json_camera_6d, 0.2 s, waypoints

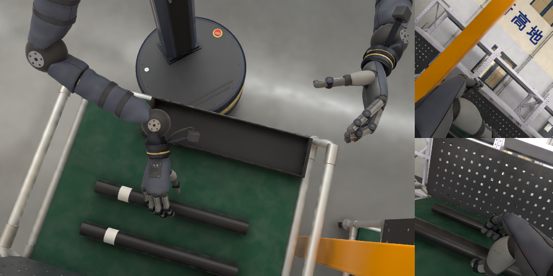R -93 171 988, 25 67 70, -24 74 -63, 55, tips 15 12 124, 21 82 125, 4 82 125, -12 82 122, -27 84 109. L 243 -60 691, -93 36 -11, -36 -80 48, 96, tips 15 12 123, 21 -106 124, 4 -106 125, -13 -107 122, -28 -104 102. Camera 1865, 0 -24 -97
{"right": {"position": [-0.093, 0.171, 0.988], "rotation": [0.939, 0.014, -0.344, -0.240, 0.742, -0.626], "gripper": 0.055, "thumb": [0.015, 0.012, 0.124], "index": [0.021, 0.082, 0.125], "middle": [0.004, 0.082, 0.125], "ring": [-0.012, 0.082, 0.122], "little": [-0.027, 0.084, 0.109]}, "left": {"position": [0.243, -0.060, 0.691], "rotation": [-0.083, -0.485, -0.870, -0.363, -0.799, 0.480], "gripper": 0.096, "thumb": [0.015, 0.012, 0.123], "index": [0.021, -0.106, 0.124], "middle": [0.004, -0.106, 0.125], "ring": [-0.013, -0.107, 0.122], "little": [-0.028, -0.104, 0.102]}}

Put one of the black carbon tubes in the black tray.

{"right": {"position": [-0.096, 0.184, 1.006], "rotation": [0.936, 0.023, -0.350, -0.244, 0.761, -0.601], "gripper": 0.055, "thumb": [0.015, 0.012, 0.124], "index": [0.021, 0.082, 0.125], "middle": [0.004, 0.082, 0.125], "ring": [-0.012, 0.082, 0.122], "little": [-0.027, 0.085, 0.108]}, "left": {"position": [0.243, -0.060, 0.691], "rotation": [-0.084, -0.485, -0.870, -0.363, -0.798, 0.480], "gripper": 0.096, "thumb": [0.015, 0.012, 0.123], "index": [0.021, -0.106, 0.124], "middle": [0.004, -0.106, 0.125], "ring": [-0.013, -0.107, 0.122], "little": [-0.028, -0.104, 0.102]}}
